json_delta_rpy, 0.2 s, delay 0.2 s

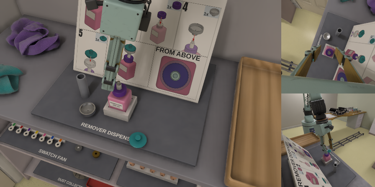R 947 -202 188, 20 10 -97, 22 -97 -6, 68. Camera 719 225 668, 20 -61 -76, -95 -32 1

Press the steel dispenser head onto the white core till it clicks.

{"arm": {"position": {"x": 15.4, "y": 9.7, "z": -24.4}, "rotation": {"roll": 0.5, "pitch": -5.0, "yaw": 0.0}, "grip": 0.40}}
